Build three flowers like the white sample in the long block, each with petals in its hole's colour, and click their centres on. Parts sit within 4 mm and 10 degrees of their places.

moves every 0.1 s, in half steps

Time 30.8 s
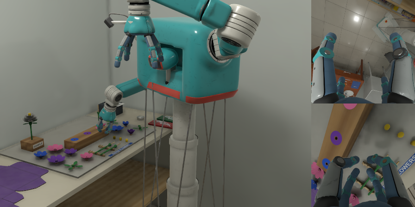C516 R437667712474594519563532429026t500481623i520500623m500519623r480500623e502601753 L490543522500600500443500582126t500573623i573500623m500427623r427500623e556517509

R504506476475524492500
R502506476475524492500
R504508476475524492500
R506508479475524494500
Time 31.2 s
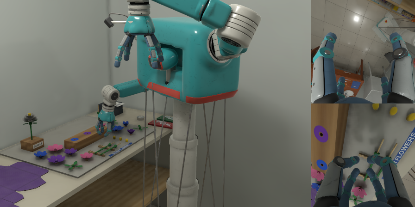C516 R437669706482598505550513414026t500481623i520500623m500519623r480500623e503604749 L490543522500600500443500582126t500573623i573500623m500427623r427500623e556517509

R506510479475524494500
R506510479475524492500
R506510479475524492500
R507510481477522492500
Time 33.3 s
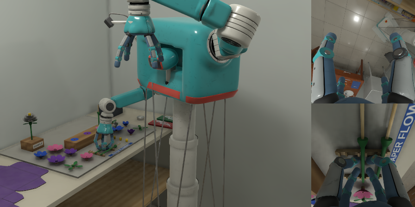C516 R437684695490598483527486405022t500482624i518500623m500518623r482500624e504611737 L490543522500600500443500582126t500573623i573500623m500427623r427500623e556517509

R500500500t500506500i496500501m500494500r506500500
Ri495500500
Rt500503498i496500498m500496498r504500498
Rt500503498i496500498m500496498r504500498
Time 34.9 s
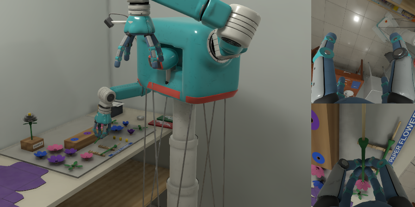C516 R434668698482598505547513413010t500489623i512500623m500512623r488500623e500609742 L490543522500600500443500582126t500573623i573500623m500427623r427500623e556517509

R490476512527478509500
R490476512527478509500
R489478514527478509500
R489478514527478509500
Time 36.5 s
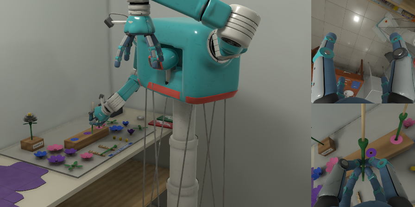C516 R422655714437561548568573496010t500489623i512500622m500512623r488500623e482602754 L490543522500600500443500582126t500573623i573500623m500427623r427500623e556517509

R486496520527476509500
R486498522527478509500
R486498522527478509500
R486498522527478509500
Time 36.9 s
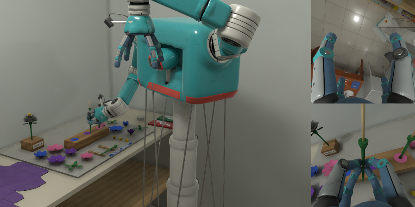C516 R419655719425546547561576523010t500489623i512500622m500512623r488500623e478598757 L490543522500600500443500582126t500573623i573500623m500427623r427500623e556517509

R486500524527478509500
R486502524527478511500
R484502524527478511500
R484502522525480508500
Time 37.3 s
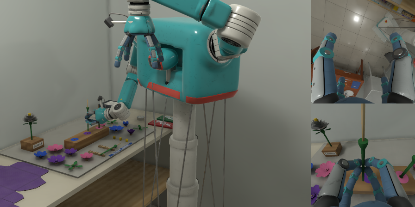C516 R415656724414531541549573548010t500489623i512500622m500512623r488500623e475595759 L490543522500600500443500582126t500573623i573500623m500427623r427500623e556517509

R486502522521482506500
R491502517515486505500
R496500510510492504500
R499500504
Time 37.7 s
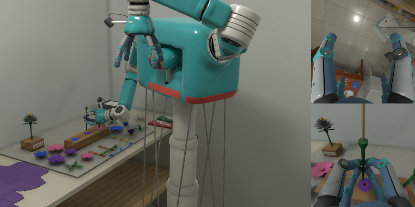C516 R413656727410524536542569559010t500489623i512500622m500512623r488500623e473594760 L490543522500600500443500582126t500573623i573500623m500427623r427500623e556517509

hold
R500498500500500500500
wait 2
R500502502499500496500
R499506504497500493500
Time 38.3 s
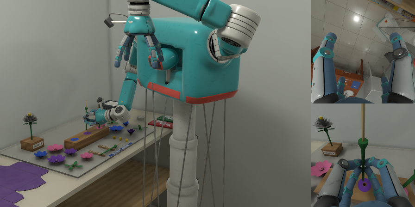C516 R413657727410525536543568559010t500489623i512500622m500512623r488500623e473593760 L490543522500600500443500582126t500573623i573500623m500427623r427500623e556517509

R499510506495500491500
R499514506496500489500
R499514506497500491500
R499512504499500496500
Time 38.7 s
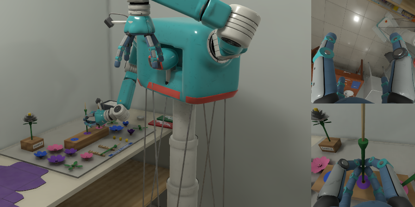C516 R412660728412532535547567557010t500489623i512500622m500512623r488500623e473592761 L490543522500600500443500582126t500573623i573500623m500427623r427500623e556517509

R500508502
hold
hold
R502496500
R502498500
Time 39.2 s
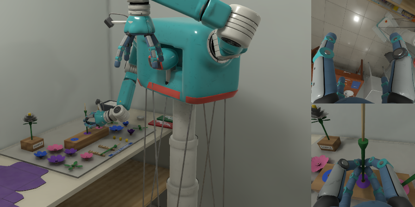C516 R412661728412533535548567557010t500489623i512500622m500512623r488500623e473593760 L490543522500600500443500582126t500573623i573500623m500427623r427500623e556517509

R502502500
R502506498
R502512498500500502500
R504518499502500502500
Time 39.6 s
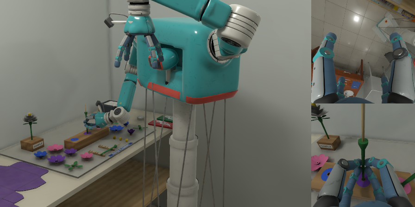C516 R413664728412532535547567557010t500489623i512500622m500512623r488500623e473594759 L490543522500600500443500582126t500573623i573500623m500427623r427500623e556517509

R504522501500500500500
R502526500498500498500
R502524500497500493500
R502516500497500491500
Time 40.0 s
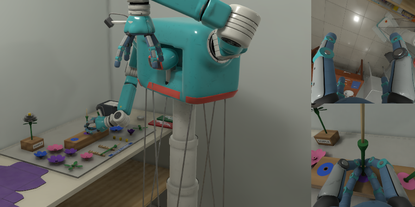C516 R413669728413535535549566557010t500489623i512500622m500512623r488500623e474597757 L490543522500600500443500582126t500573623i573500623m500427623r427500623e556517509

R500506502
R500502500498500498500
hold
hold
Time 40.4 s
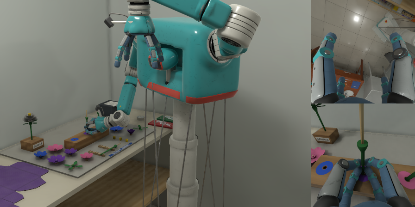C516 R413670727414537534550566556010t500489623i512500622m500512623r489500623e473597757 L490543522500600500443500582126t500573623i573500623m500427623r427500623e556517509

hold
Rt500498500i502500501m500501500r499500500
Rt500494500i505500501m500505500r495500500
Rt500492500i508500501m500507500r492500500
Rm500507500
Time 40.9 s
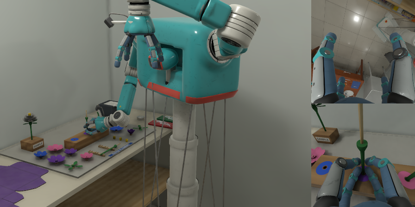C516 R413670727414537534550566556018t500484623i515500623m500515623r485500623e473597757 L490543522500600500443500582126t500573623i573500623m500427623r427500623e556517509

hold
R504496501
R513496496
R524492490
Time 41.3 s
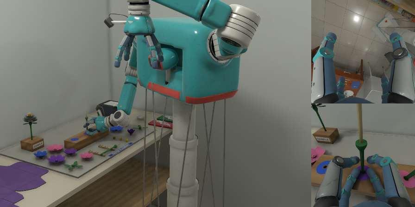C516 R414670727414537534550566556026t500481623i519500623m500520623r481500623e474597757 L490543522500600500443500582126t500573623i573500623m500427623r427500623e556517509

R543486483500502500500
R555480477496504499500
R547480474487512496500
R533484473479520494500
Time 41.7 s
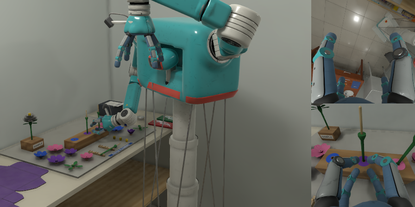C516 R424667722416540536554567551026t500481623i520500623m500520623r480500623e479597758 L490543522500600500443500582126t500573623i573500623m500427623r427500623e556517509

R520488477477524494500
R514490480475524492500
R510490479473524491500
R509492481475524492500
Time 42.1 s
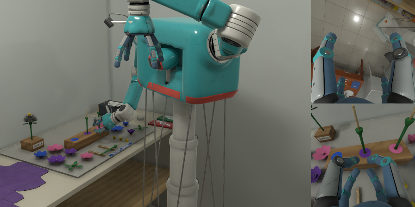C516 R428665718426553542565571526026t500481623i520500623m500520623r480500623e482599756 L490543522500600500443500582126t500573623i573500623m500427623r427500623e556517509

R511492482475524492500
R511494482475524492500
R513496482475524492500
R513496484475524492500
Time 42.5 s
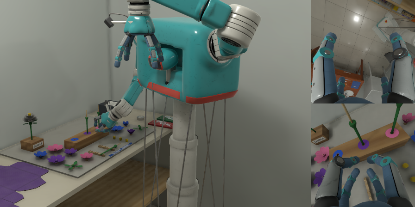C516 R431664713438565543573569500026t500481623i520500623m500520623r480500623e485601754 L490543522500600500443500582126t500573623i573500623m500427623r427500623e556517509

R511496484475524494500
R511496484475524494500
R513498484473524491500
R513498484473524491500
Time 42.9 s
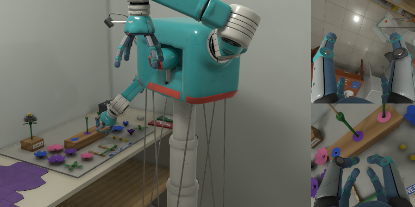C516 R433664710450577540574561474026t500481623i520500623m500520623r480500623e489603752 L490543522500600500443500582126t500573623i573500623m500427623r427500623e556517509

R513500484475524492500
R513502486475522492500
R513502486475522492500
R513502486475524492500
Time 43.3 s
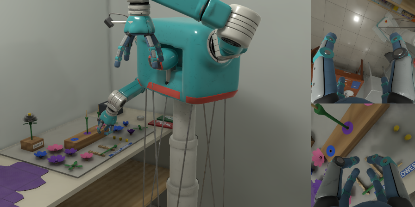C516 R436665706462587532571549450026t500481623i520500623m500520623r480500623e493604751 L490543522500600500443500582126t500573623i573500623m500427623r427500623e556517509

R513504486475524492500
R512504488475524492500
R515506486475524492500
R515506486475524494500
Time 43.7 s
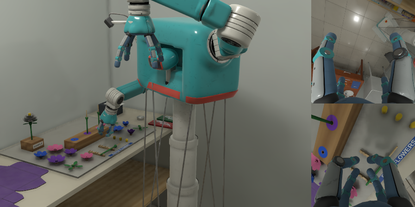C516 R439667702473594520563533429026t500481623i520500623m500520623r480500623e497605749 L490543522500600500443500582126t500573623i573500623m500427623r427500623e556517509

R514506488475524494500
R514508488473524491500
R514510488473524491500
R514510490475524492500e530500489
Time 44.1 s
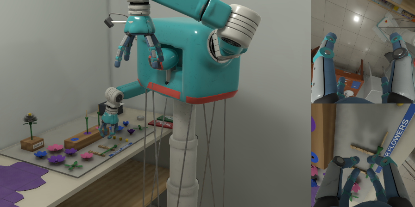C516 R443669699482598505549514414026t500481623i520500623m500520623r480500623e503605748 L490543522500600500443500582126t500573623i573500623m500427623r427500623e556517509

R516510489475524492500e531500487
R516510489475522492500e528500491
R514510490477520492500
R512508492479520494500
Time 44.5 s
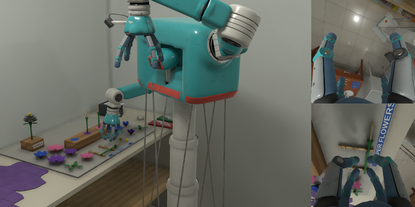C516 R446671696488599489534494406026t500481623i520500623m500520623r480500623e509605745 L490543522500600500443500582126t500573623i573500623m500427623r427500623e556517509

R509506495485514495500
R507504497490508496500
R502500498496504499500
hold
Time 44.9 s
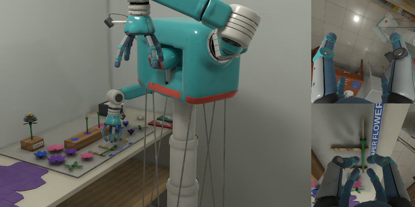C516 R447673695490598482526485405026t500481623i520500623m500520623r480500623e512605745 L490543522500600500443500582126t500573623i573500623m500427623r427500623e556517509

hold
R502498500
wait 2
R497508493t500501499i498500499m500498499r502500499
R492522486t500501500i497500499
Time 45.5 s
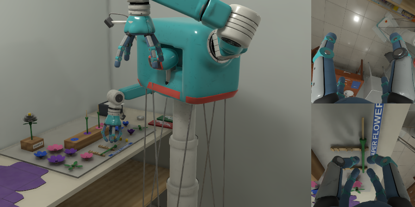C516 R447673694489598482526485405026t500481622i519500623m500520623r481500623e511605744 L490543522500600500443500582126t500573623i573500623m500427623r427500623e556517509

R491534482i499500500m500499500r501500500
R491538480500498500500i499500500m500499500r501500500
R494534487i499500500r501500500
R499526496i500500501m500499501r500500501
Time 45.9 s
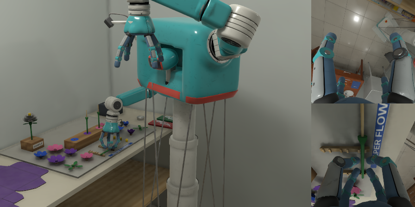C516 R445681690489598482527486405024t500482623i518500622m500519622r482500622e508609741 L490543522500600500443500582126t500573623i573500623m500427623r427500623e556517509

R500512500t500501500i499500500m500499500r501500500
hold
Ri498500499m500498499r502500499
Ri500500501m500500501r500500501
Rt500503501i497500501m500498501r503500501
R500500500t500504501i496500501m500497501r503500501
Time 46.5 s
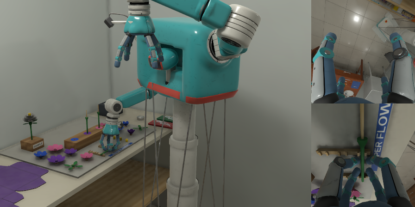C516 R445683690489598482527485405021t500483623i517500623m500517623r483500623e508609740 L490543522500600500443500582126t500573623i573500623m500427623r427500623e556517509

R500504502t500504500i494500500m500495500r505500500
Rt500501499i498500499m500498499r502500499
Rt500503499i496500498m500496498r504500498
hold
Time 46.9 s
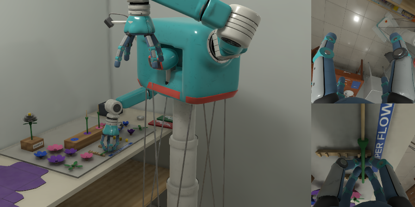C516 R445684690489598482527485405014t500487623i512500623m500514623r487500623e507609740 L490543522500600500443500582126t500573623i573500623m500427623r427500623e556517509

hold
hold
R500496500
R500486500
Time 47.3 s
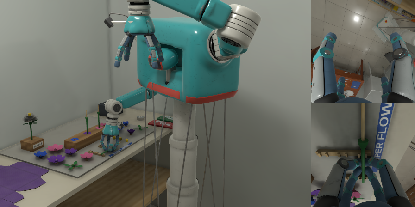C516 R445684690489598482527485405011t500488623i512500623m500513622r487500622e507609740 L490543522500600500443500582126t500573623i573500623m500427623r427500623e556517509

R500472500e504498501
R498458500504496501500e504496503
R494448501510492502500
R487450504517486505500
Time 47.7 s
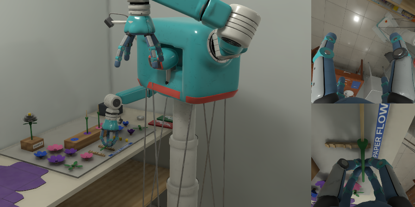C516 R444676691489598485530489405011t500488623i511500622m500513622r488500622e507608741 L490543522500600500443500582126t500573623i573500623m500427623r427500623e556517509

R481460503525480508500
R479466503527478511500m500499500
R481470503527478509500
R481472505527478509500
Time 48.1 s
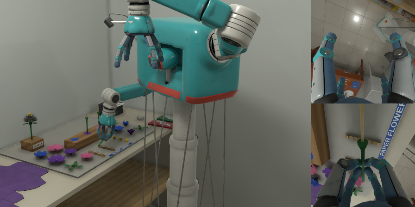C516 R440668692483599502545509411011t500488623i511500622m500513622r488500622e500609742 L490543522500600500443500582126t500573623i573500623m500427623r427500623e556517509

R479474505527478509500
R479476506527478509500
R479478505527478509500
R481478505527478509500
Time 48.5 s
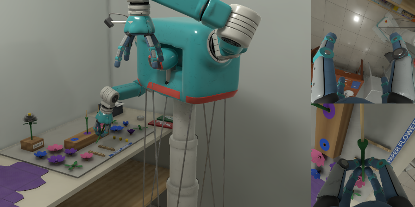C516 R435663694475595519558530424011t500489623i511500622m500513622r488500622e491610743 L490543522500600500443500582126t500573623i573500623m500427623r427500623e556517509

R481480507527478509500
R479482506527478509500e468502497
R477482506527478509500
R479484506527478509500
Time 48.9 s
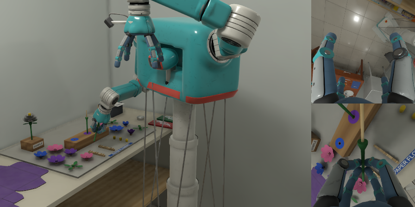C516 R430659695464587532566549443011t500489623i511500622m500513622r488500622e484610742 L490543522500600500443500582126t500573623i573500623m500427623r427500623e556517509

R478486508527478509500
R477486506527478509500
R476488508527478511500
R476490508527478511500
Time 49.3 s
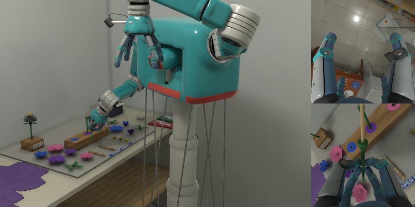C516 R424657697451576542570563466011t500489623i511500622m500513622r488500622e476609743 L490543522500600500443500582126t500573623i573500623m500427623r427500623e556517509

R474490508527478509500
R474492508527478509500
R474494508527478509500
R474496510527478509500
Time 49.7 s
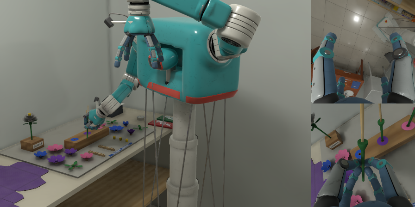C516 R418655699438563547569572493011t500489623i511500622m500513622r488500622e470607743 L490543522500600500443500582126t500573623i573500623m500427623r427500623e556517509

R474496510527478509500
R474496512527478509500
R474498510527478509500
R472500511527478509500
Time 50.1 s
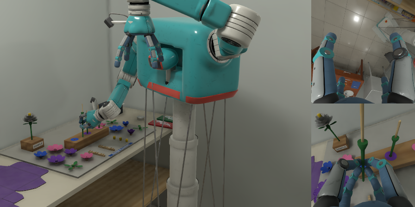C516 R412655701426548547562576519011t500489623i511500622m500513622r488500622e464604744 L490543522500600500443500582126t500573623i573500623m500427623r427500623e556517509

R472502511527476509500
R472502511527476509500
R472504511527478511500
R472504511525480508500
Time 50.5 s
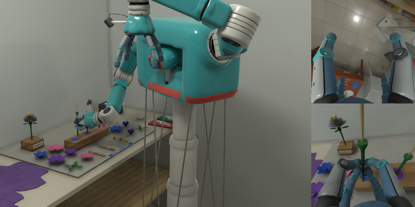C516 R405655704415533542551573545011t500489623i511500622m500513622r488500622e459602745 L490543522500600500443500582126t500573623i573500623m500427623r427500623e556517509

R476502510521482508500
R483500507515488505500
R491500505510492504500
hold
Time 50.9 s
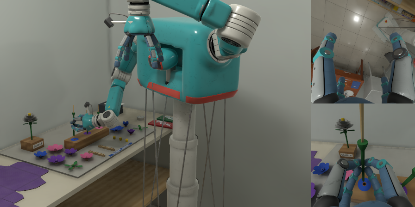C516 R400656705410524537542569559011t500489623i511500622m500513622r488500622e457601745 L490543522500600500443500582126t500573623i573500623m500427623r427500623e556517509

R500498500
hold
hold
R502502502498500498500
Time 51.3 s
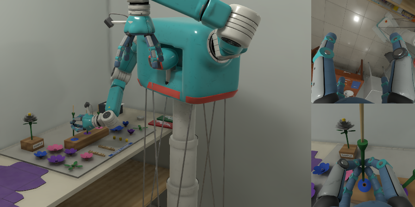C516 R400656705410524536542569559011t500489623i511500622m500513622r488500622e457601745 L490543522500600500443500582126t500573623i573500623m500427623r427500623e556517509

R501506504497500493500
R501510506495500491500
R501512504495500491500
R501512504497500495500
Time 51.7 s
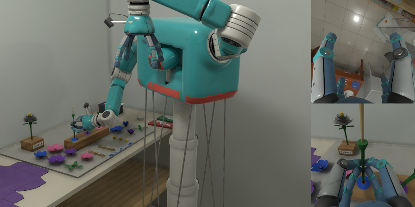C516 R400659706411530536546568557011t500489623i511500622m500513622r488500622e457600746 L490543522500600500443500582126t500573623i573500623m500427623r427500623e556517509

R500510502498500498500
hold
R500500500
hold
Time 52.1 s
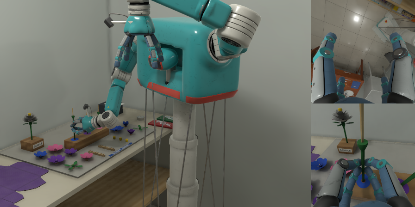C516 R400661706412531535547568557011t500489623i511500622m500513622r488500622e457600745 L490543522500600500443500582126t500573623i573500623m500427623r427500623e556517509

hold
R500502502
R500506502
R502510500
R502516500
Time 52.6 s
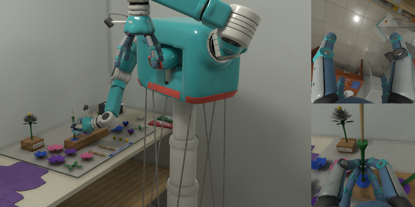C516 R400662706412531535547568557011t500489623i511500622m500513622r488500622e457601745 L490543522500600500443500582126t500573623i573500623m500427623r427500623e556517509

R502522500500500502500
R502526500
R502526500
R502520500
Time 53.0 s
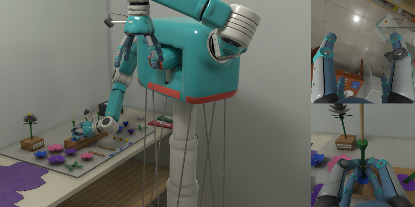C516 R400668706412530535546568557011t500489623i511500622m500513622r488500622e459604741 L490543522500600500443500582126t500573623i573500623m500427623r427500623e556517509

R500510500
hold
hold
hold
